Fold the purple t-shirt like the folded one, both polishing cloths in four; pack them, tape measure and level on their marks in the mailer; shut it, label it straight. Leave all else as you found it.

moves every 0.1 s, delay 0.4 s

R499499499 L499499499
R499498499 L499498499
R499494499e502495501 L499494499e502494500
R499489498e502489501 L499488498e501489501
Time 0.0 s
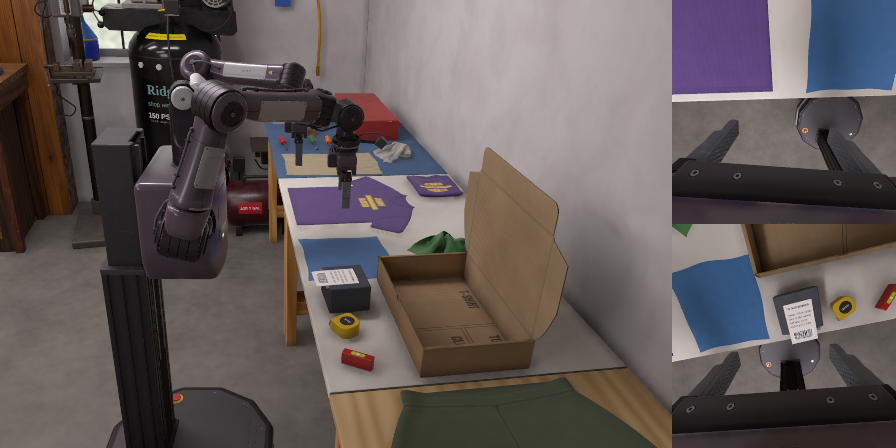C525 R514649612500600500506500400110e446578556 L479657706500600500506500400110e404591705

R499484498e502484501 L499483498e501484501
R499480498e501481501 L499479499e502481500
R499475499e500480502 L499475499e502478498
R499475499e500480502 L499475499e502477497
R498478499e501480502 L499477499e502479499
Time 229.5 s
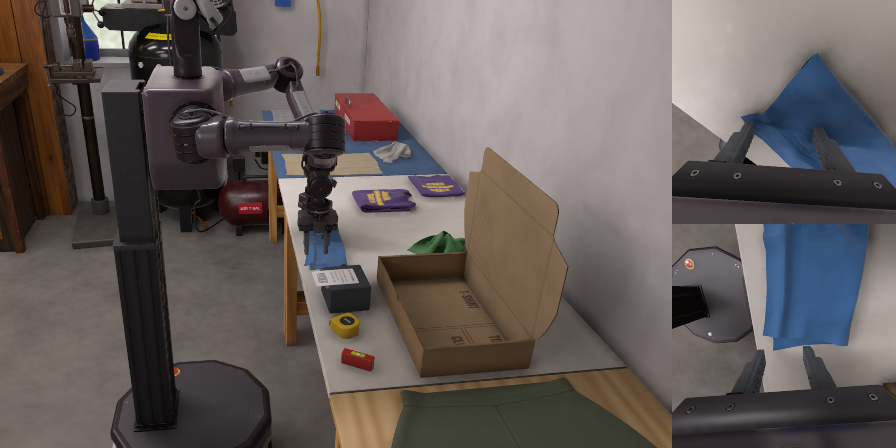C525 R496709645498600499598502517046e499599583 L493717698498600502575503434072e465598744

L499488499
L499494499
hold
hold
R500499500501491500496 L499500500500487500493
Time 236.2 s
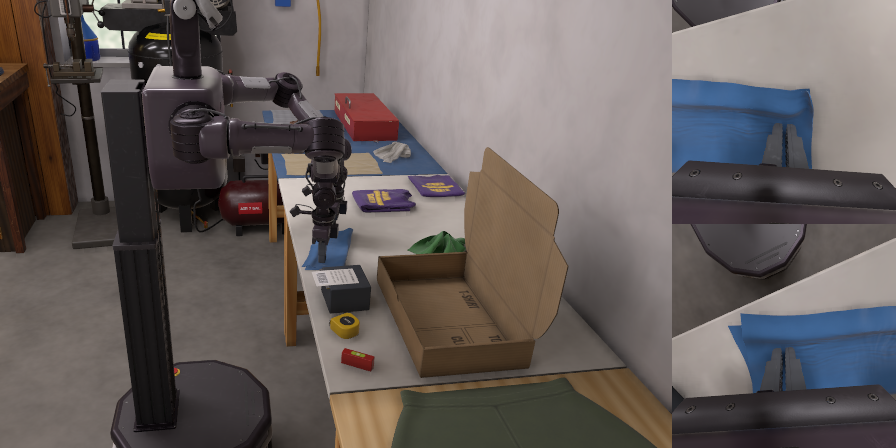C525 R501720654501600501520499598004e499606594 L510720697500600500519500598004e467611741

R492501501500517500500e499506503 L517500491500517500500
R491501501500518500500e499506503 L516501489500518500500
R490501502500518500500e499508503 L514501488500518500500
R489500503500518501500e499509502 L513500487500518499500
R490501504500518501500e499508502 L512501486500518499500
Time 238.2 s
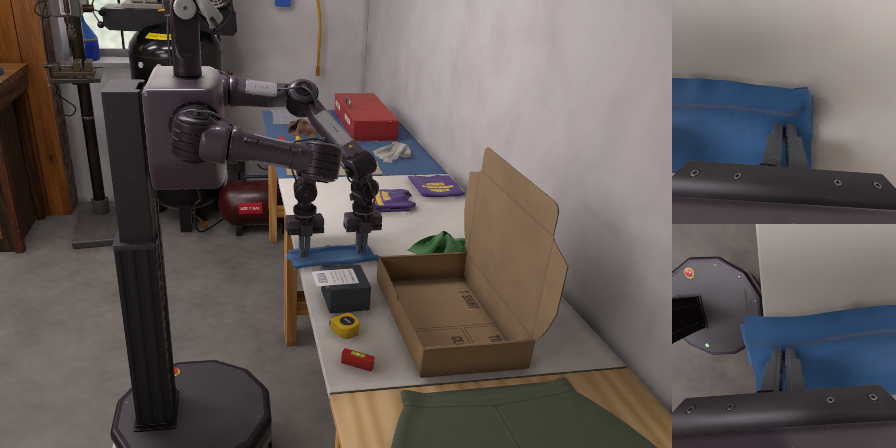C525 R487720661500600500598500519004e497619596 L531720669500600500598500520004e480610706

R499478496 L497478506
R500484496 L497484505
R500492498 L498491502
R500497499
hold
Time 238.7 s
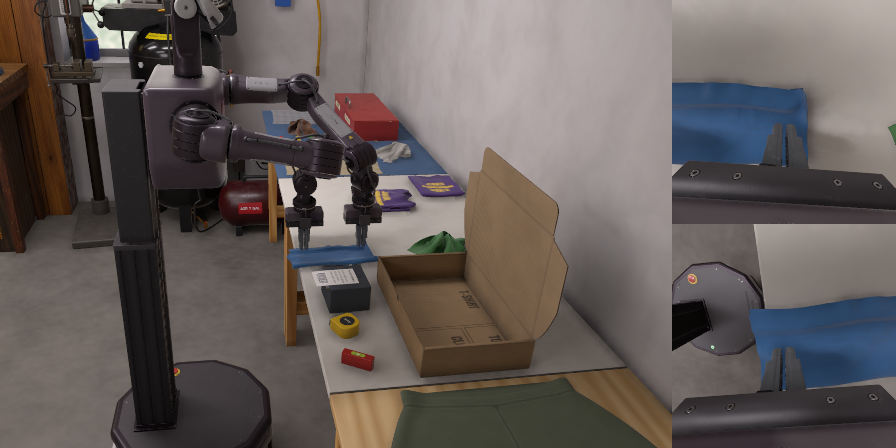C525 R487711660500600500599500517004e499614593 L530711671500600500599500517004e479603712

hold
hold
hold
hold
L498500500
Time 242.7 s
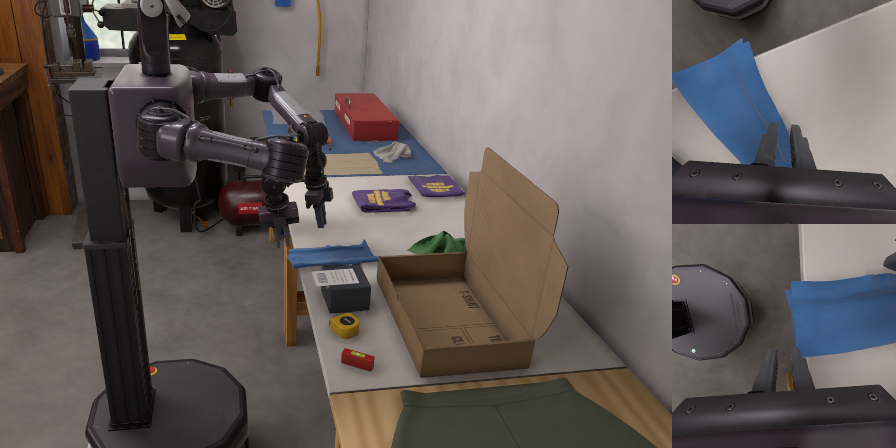C525 R473705647512598514597486517020e477610568 L499702681518598500514497599020e448607738

R501499499503499490500 L489499496488475492500
R501498498503499490500e498499497 L489499496488474492503
R501498498503500490500 L490499495488474492500
R501499498503500490504 L490500495488474492500
R500499498503500490500 L489500495487474492500
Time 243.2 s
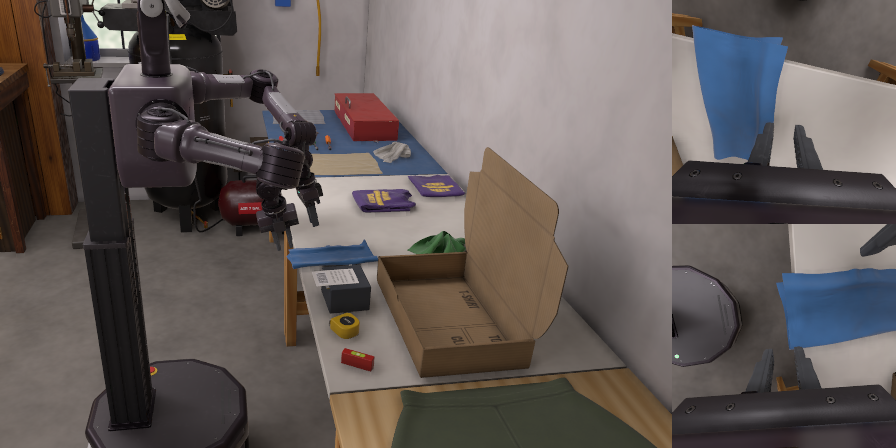C525 R474704644523595519595474517025e476611563 L493701680526596499462512592024e443611745

R500498498503500490503 L489499495487475492504
R500498499502500490500 L488499495488475492500e490510506
R499498499503500490500 L488499495488475492500
R499498499503500490500 L488500495488474492500
R499498499503499490504 L489500495488474492505
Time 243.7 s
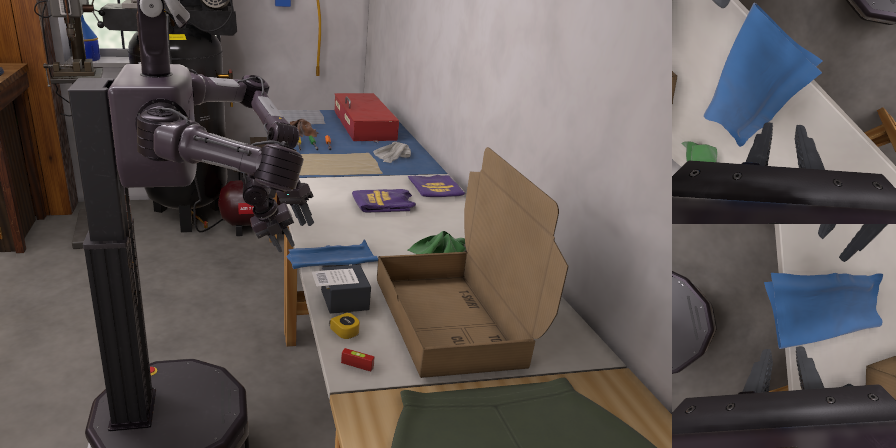C525 R475703643541588524588455516032e475612562 L487701678542590493427539557031e435618753

R499498500503499490500e503492507 L489500495488475492500
R499498500503500490500 L489499495489477491500
R498498500503500490500 L489499494493486490500e505499497
R497498500502500489500 L490499492499496488500e523474493
R497498500502500488500 L490499491502501487500
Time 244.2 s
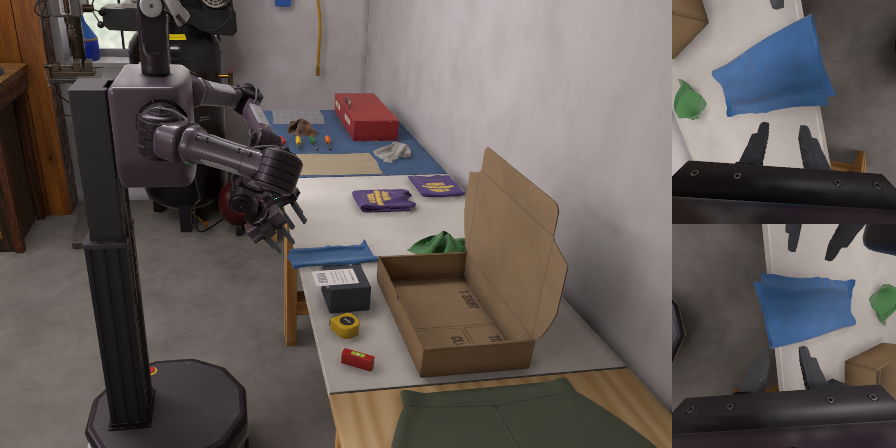C525 R475703642557578528578439514036e475612563 L481702676558582497419558506036e430627753

R497498500503500487500 L488500492503502486500
R497498500504500486500 L487500494503501485500
R496499500504500486500 L486500493503501484500e539487443
R494499500503500486500e497522524 L486500491503502484500e526506449
R494498500503500485500e495528516 L488500491503502484500e515519458
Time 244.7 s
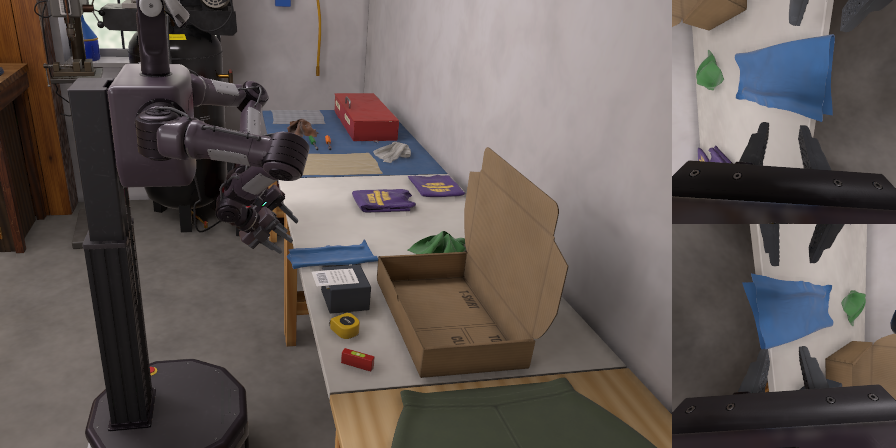C525 R474702643572563530563423511036e479608580 L475701672574567501433574488036e445614743

R495497501503500485500e494526514 L490499492503501483500e506527470
R497497501503500486500e493523513 L493498494503501483500e501531480
R498498501503500488500 L496497496502501486500e497525489
R498499501502500493500 L498498498501501493500
hold
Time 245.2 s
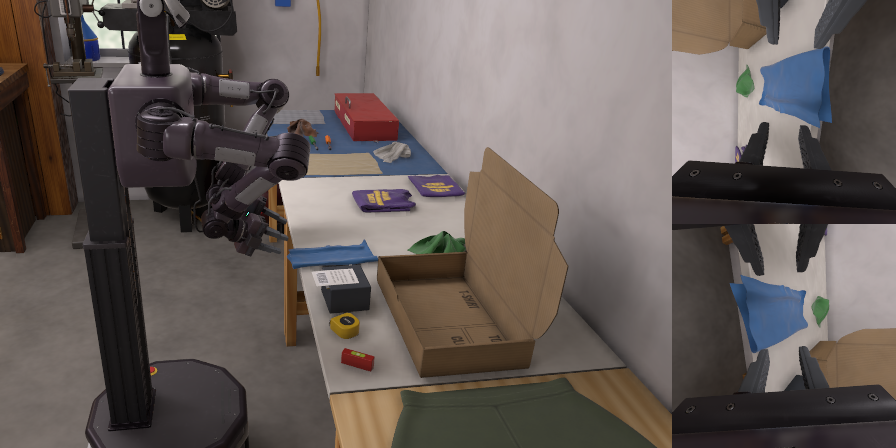C525 R472701643586539533539408507036e478619594 L469701668591541500459591493036e457617716

hold
hold
hold
hold
R499503500e500504497 L499503499e500504500
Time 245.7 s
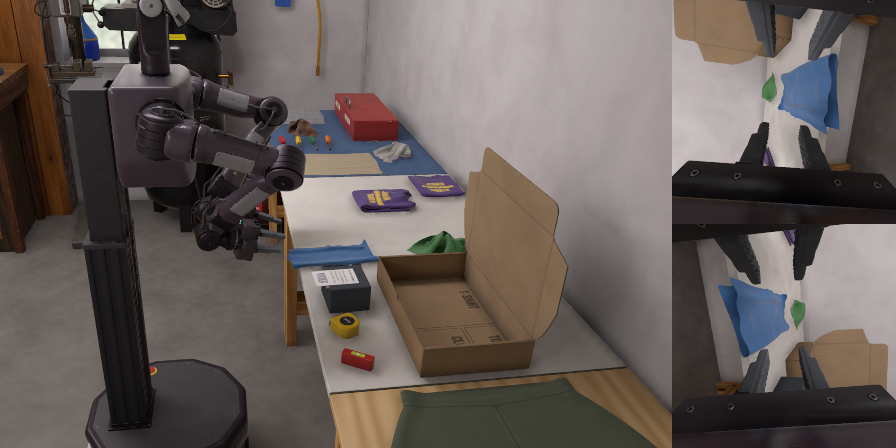C525 R472701643591525534525403504036e476624597 L468701667597526499474597495036e456624713

R499510500e500511497 L499510499e500511500
R500517499e500517499 L499518500e500517499
R500523500e499520503 L499523500e500521497
R499522500e500519503 L499521500e501519498
R498520500e500519501 L499520500e501519499
R499519500e500519500 L499520500e500520500
R499518499e500518500 L499518500e500519500
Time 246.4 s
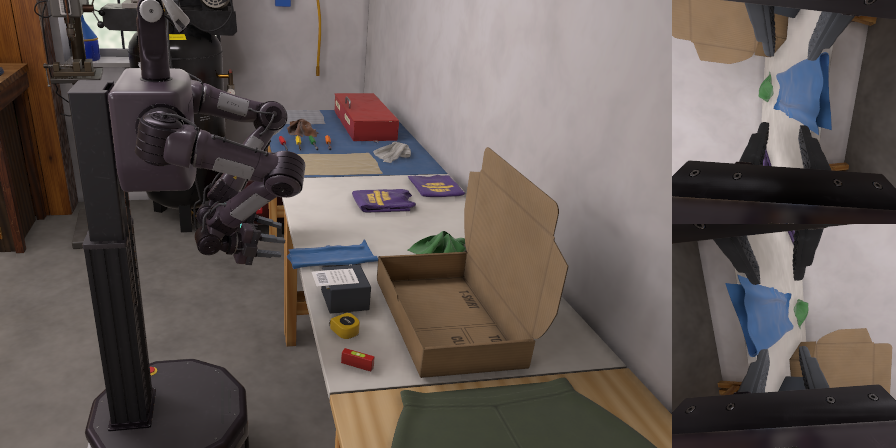C525 R472707643591525534525403504036e476632597 L468707667597526499474597495036e455631713

R499516499e501516499 L499515500e501516501
R499511500e502514496 L499511500e501514503
Re502506497
hold
hold
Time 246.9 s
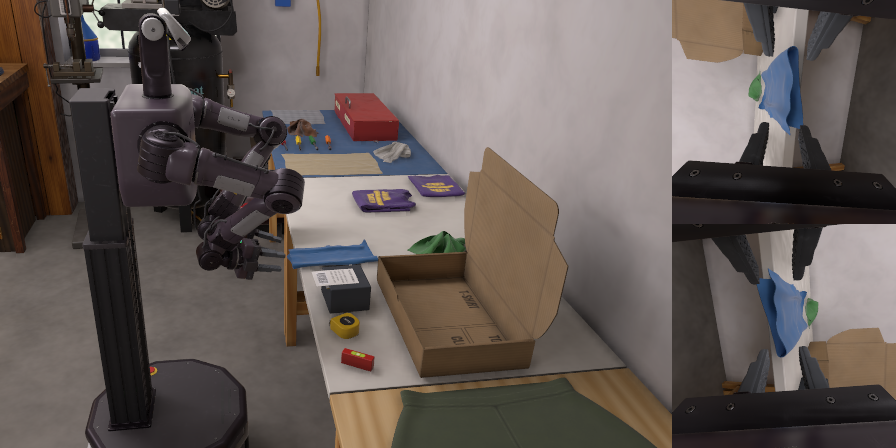C525 R472718643591525534525403504036e476642597 L468718667597526499474597495036e455642712

hold
hold
R501500500 L502500500
R504500501500500500503 L504500500500500500503
R507501502 L508500499
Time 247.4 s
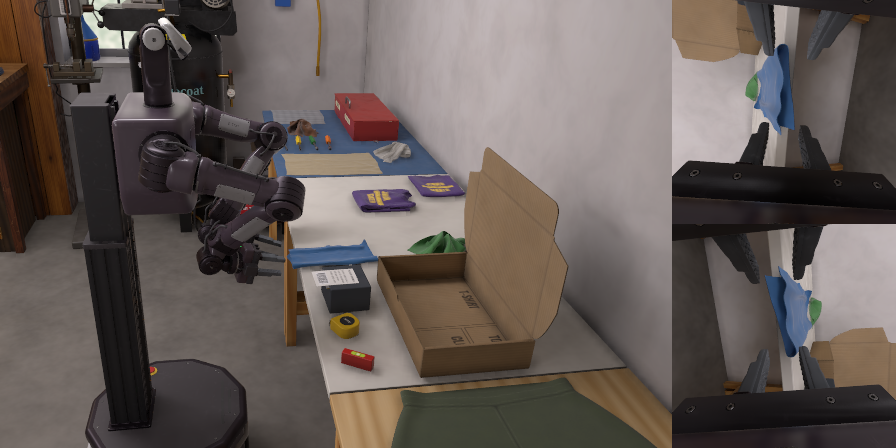C525 R472720643591525534525403504036e476644596 L468720667597526499474597495036e456644714

R510501502500500500504 L511500499
R512501503 L512500500
R513500503499500500505 L513500501
R512500503 L513501500
R511501502 L511501500500500499503
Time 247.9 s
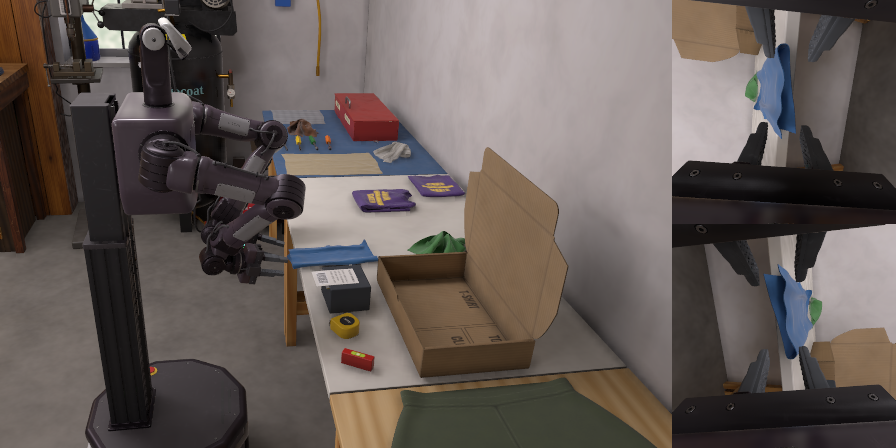C525 R475720644591525534525403504036e477642596 L471720667597526499474596495039e456642713

R508500502 L508500500
R504500501 L505500500
R501500501e500501499 L502499500
L500499500
hold
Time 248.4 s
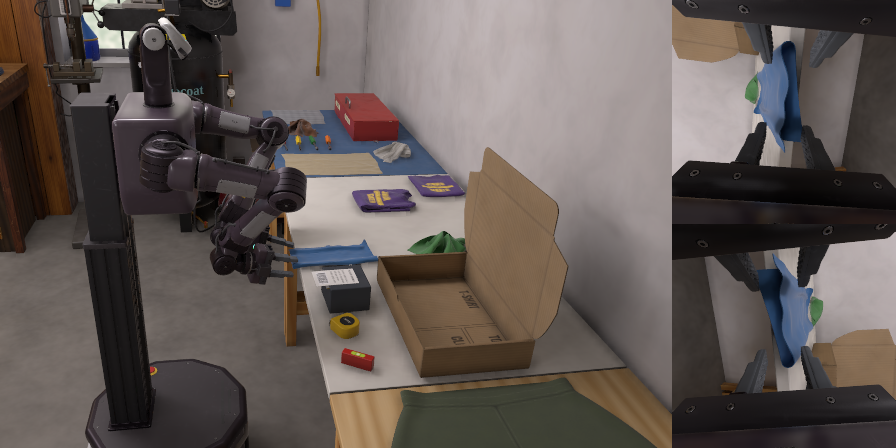C525 R482721645591526534525403505041e478638598 L478721667597525499475597495042e457639712

R499500499500501500493 L499500500500500500491
hold
R499499500
hold
hold
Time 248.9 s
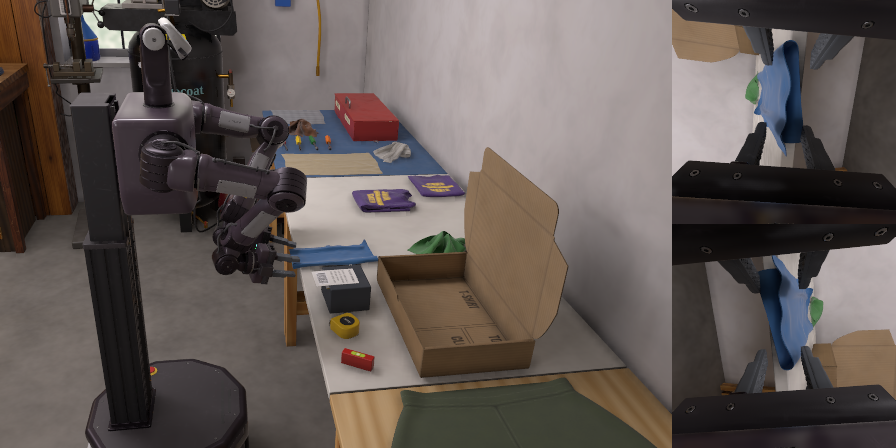C525 R482721645591526533526403505041e478639597 L479721667597525499475597495042e457638711

R500499500500499500491 L499499499500500500492
hold
R499500500500500500500
hold
R499499499500500500492 L499499500500500500490
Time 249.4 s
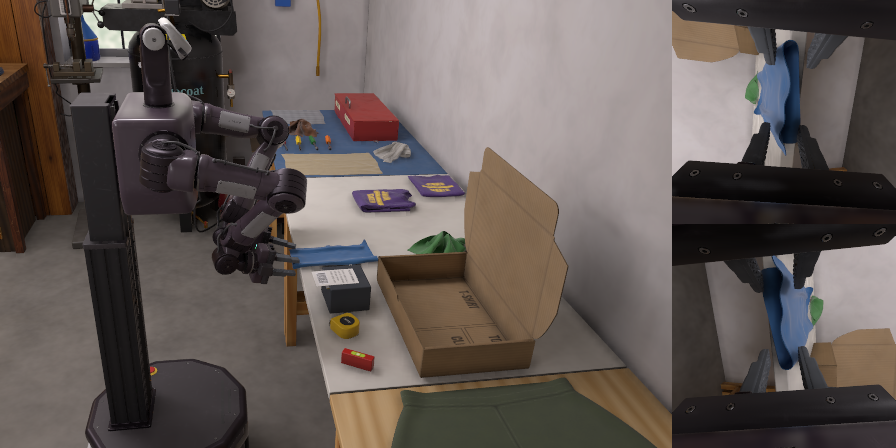C525 R483721645591526534526403505025e478639597 L479721667597525499475597495025e457638711

L499499500500500500490
hold
hold
R499499500500500500492 L499499500500500500494
hold
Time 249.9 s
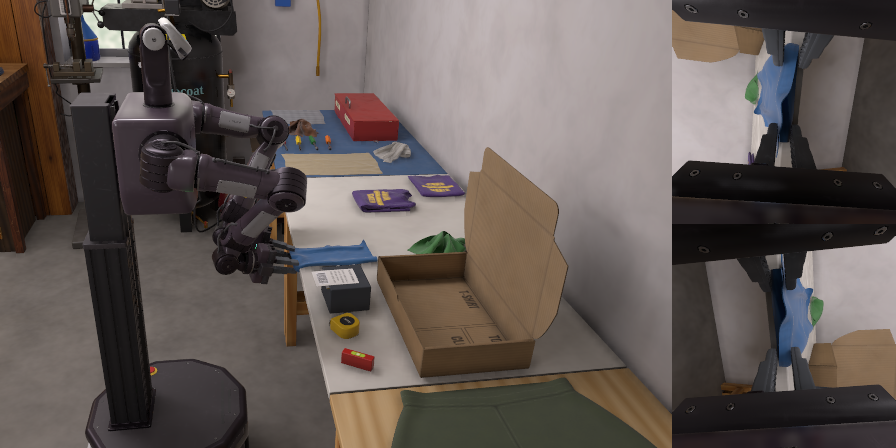C525 R483721645590526534526404505017e478638597 L479721667597525499475597495015e457638712

hold
hold
R499500500500500500495 L499500500500499500494
R499500500500500500495 L499499500500500500494
hold
R500500500 L500500501501500500500
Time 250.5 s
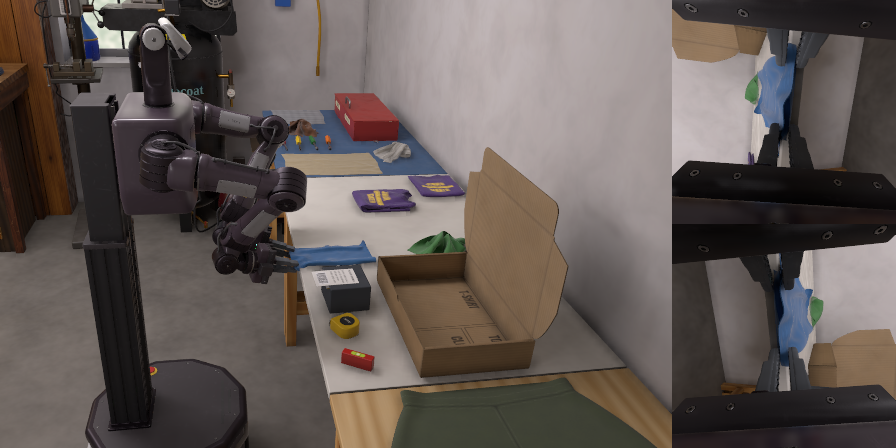C525 R483721645590526534526404505011e478638597 L479721667597525499475597495011e457638712

hold
hold
hold
hold
hold
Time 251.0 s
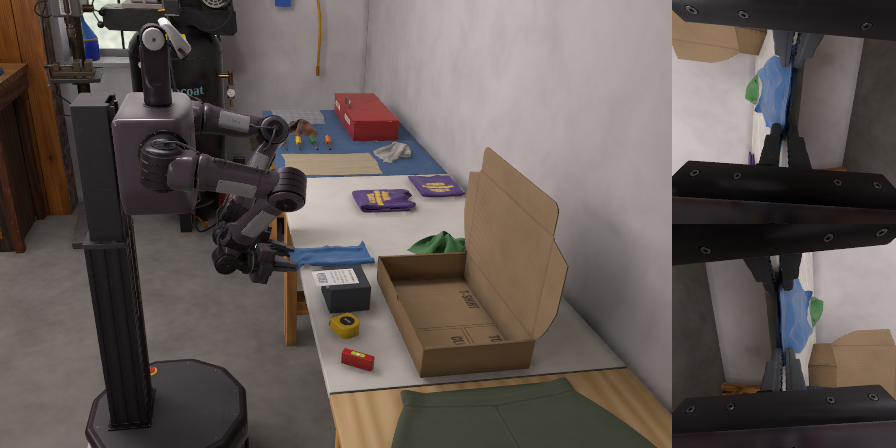C525 R482721645590526534526404505004e478638597 L479720667597525500475597496009e457638712

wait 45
R500496500499501503500 L500496502499500503500
R501491501499501506500 L500491502498500506500
R501488501498500508500 L501488502498499508500
R502486500498500509500 L502487501498499509500
R503485500498500509500 L502485501498500510500
R504485501498500510500 L503484501498500510500
R505484501497500511500 L505484502498500511500
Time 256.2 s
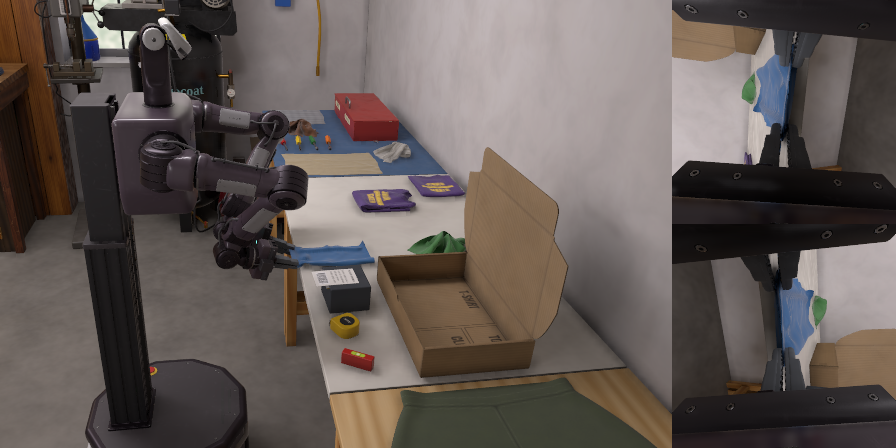C525 R483718646588534533533406506003e479634592 L479718667594533499467594494008e457634717

R507483501497500512500 L507484502497500512500
R510483502497500512500 L510483501497500512500
R511484503497500512500 L512482500497500512500
R513484504497500513500e493497469 L514483502497501513500e467536530
R516484504497500514500 L516484505497500513500e485521511
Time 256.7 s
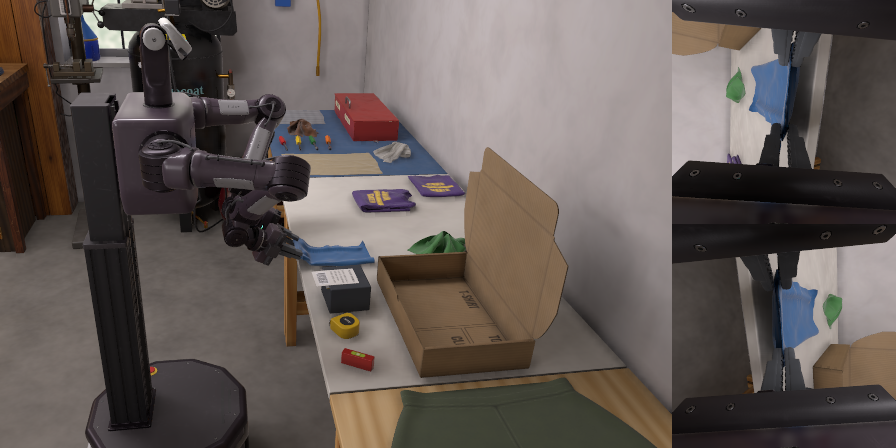C525 R486710646579552532552415509003e479623577 L482710668586552498448585491008e450627735

R518485504497500514500 L518484505497500513500e498503500
R520487504497500514500 L519486505497500514500
R521489504496500515500 L521488505497499515500
R521491505496500515500 L522490505497499515500
R522493505497500515500 L522493505497500515500e509486495
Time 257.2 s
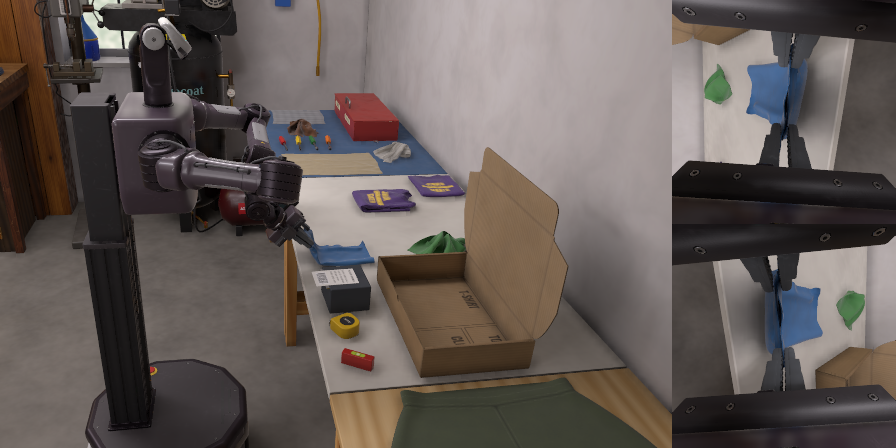C525 R495701648563572529572432513003e475618562 L491701669570571495429569487008e439639748

R523495505497500515500 L523495505496500515500e511480491
R523498505496500516500 L523497505496500515500e512480490
R523500505496500516500 L523499506497500515500e514482486
R523502505497500515500 L523502506497500515500e516486481
R522504505496500514500 L521504506497500515500e518487477
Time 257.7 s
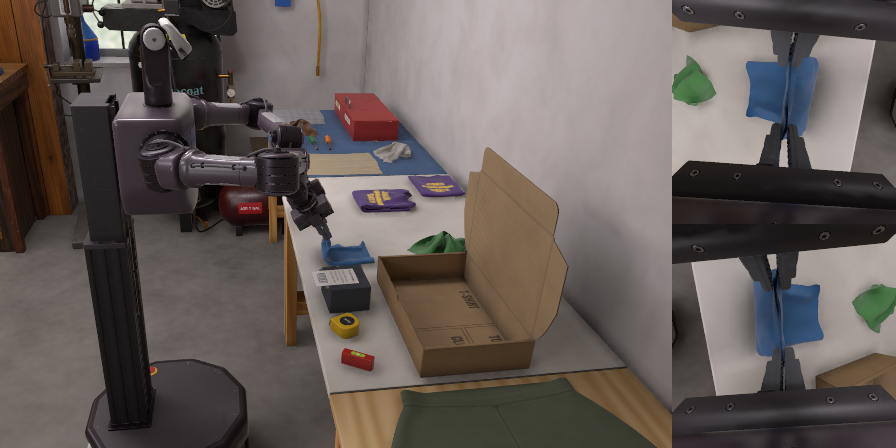C525 R508697650540588525588456516003e475613562 L504697672546588491412544484008e443631745

R520507505496500514500e504504520 L520506505497500514500e518488473
R519508505497501513495e505509536 L519507504497500512500e517490470
R518510504498501508500e503508532 L517509504498500507500e514492473
R515511504 L516511505
R513511502 L513512504
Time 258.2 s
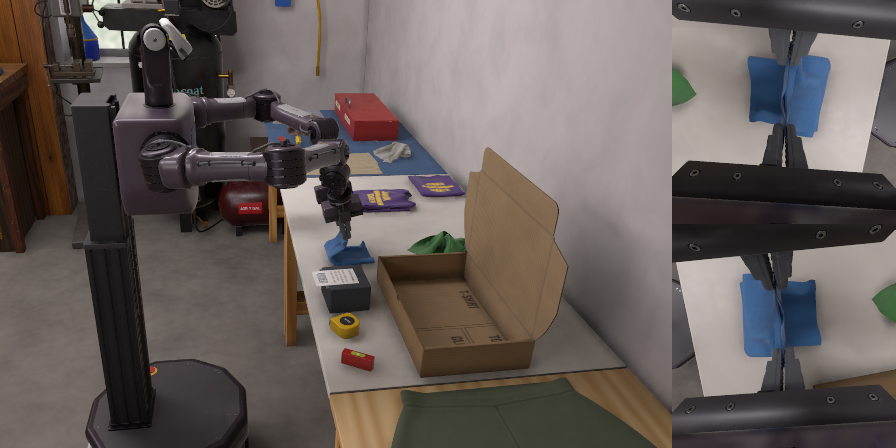C525 R521699652512597520597484518002e478614575 L517699674518597486403516482004e451622734

R511512502 L510512502
R507508501 L506507502
hold
hold
hold
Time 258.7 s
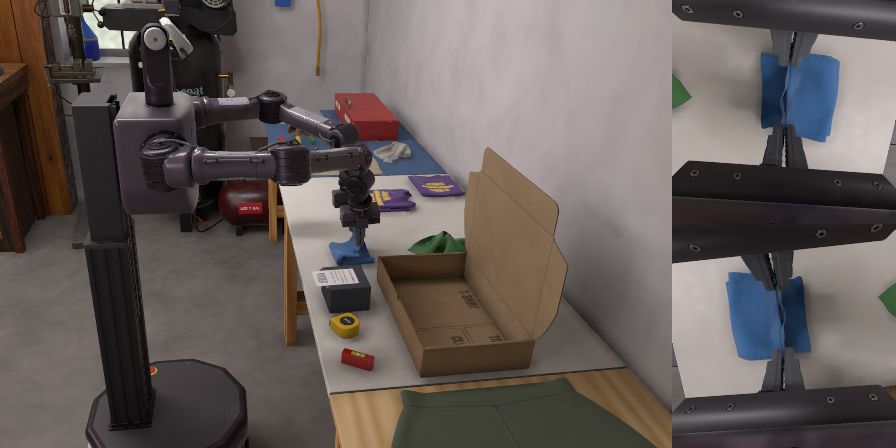C525 R530706654505598519598492517002e480618586 L525705676512598484402509482004e455622724

hold
hold
R503506500 L503506501
R506512501 L507512502
R507514502 L507514502
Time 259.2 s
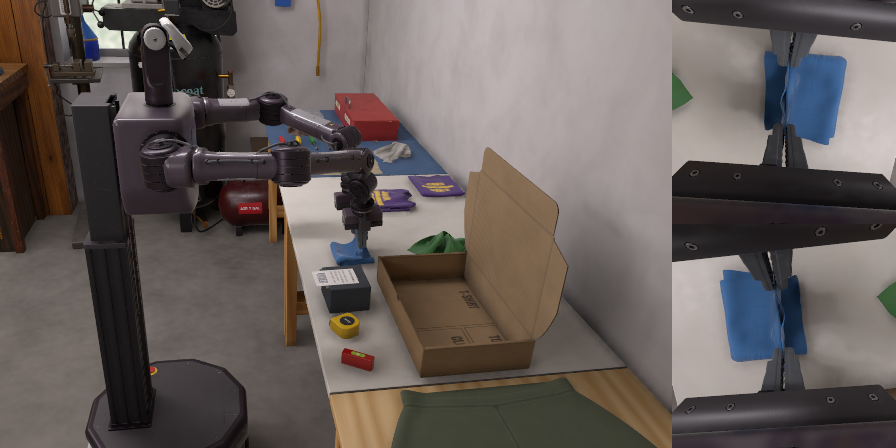C525 R531706654505598519598491517002e480618586 L526706676512598484402509482004e455622724

R506513501 L505514501
R503512500 L503512501
R501512500 L501511500
R501511500 L500510500
R501509500 L500509501
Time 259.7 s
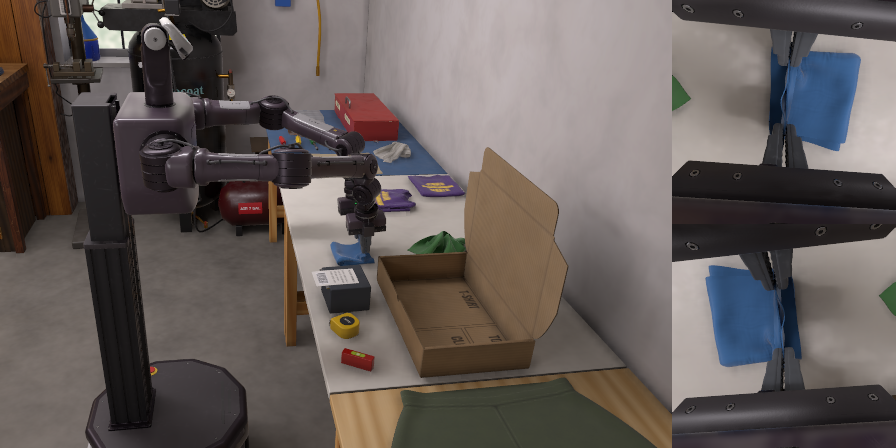C525 R534712655505598519598492517002e480622591 L530712676512598484402509482004e457626720

R499505500 L500506500
hold
hold
R499500499
L497502501
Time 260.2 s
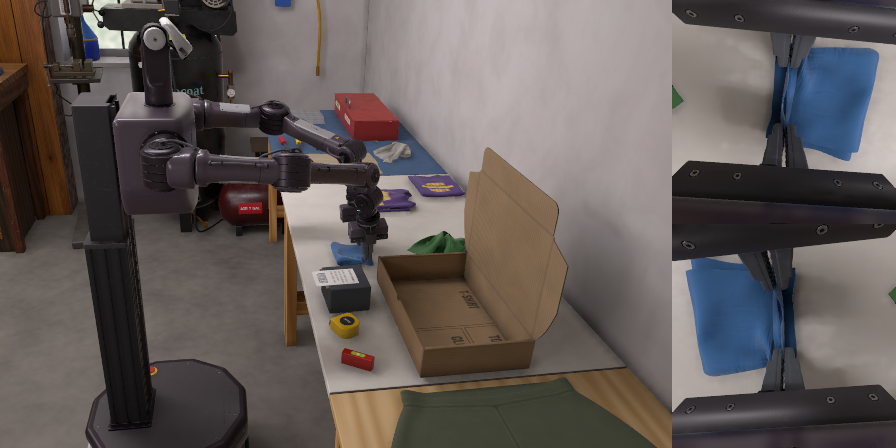C525 R535717655505598519598491517002e480625593 L531716676513598484402510482004e457628718

R498498499 L497499501
R499496499500500500510 L498496501500500501505
R501497500500500500507 L500497501
R502498500500500500514 L502498501501500500512
R502499500 L502499501
R502499501500500500512 L502498500500500500511
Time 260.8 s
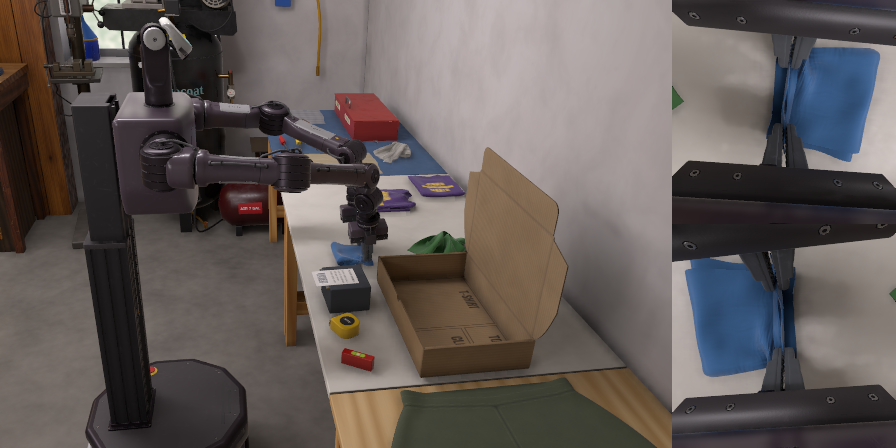C525 R535717655505598519598491517002e480625593 L531716676512598484402509482004e457628717

R502499501 L502498501
R503499500500500500515 L502499501500500500508
R503499500 L503499501
R502499501500500500508 L502499500500500499508
R502499500 L502499501
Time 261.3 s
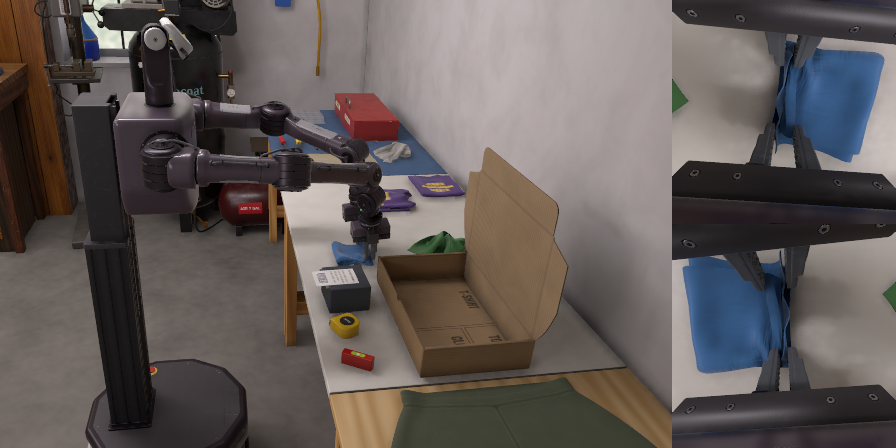C525 R537717655505598519598492517024e479625595 L533715677511598485402509482024e458628714

R503499500 L502499502500500500500
R503499501 L503499501
R503499501 L504499500
R506499500 L505499502
R507499500 L506499502
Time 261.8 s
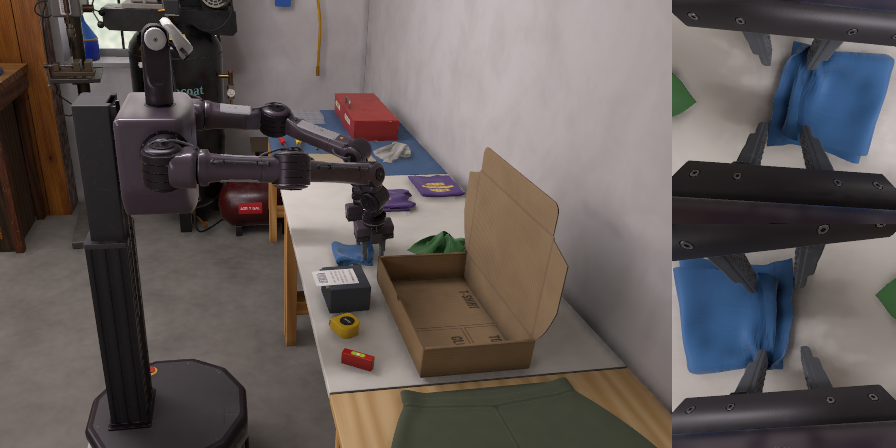C525 R540717656505598519598492517040e479626599 L536715677512598485402509482040e459628711

R507498501 L506498502e503506469
R505496501 L505496502e502505471
R502492501 L502491501e501500483
R500487500 L499487500e501496493
R499481499 L497483501
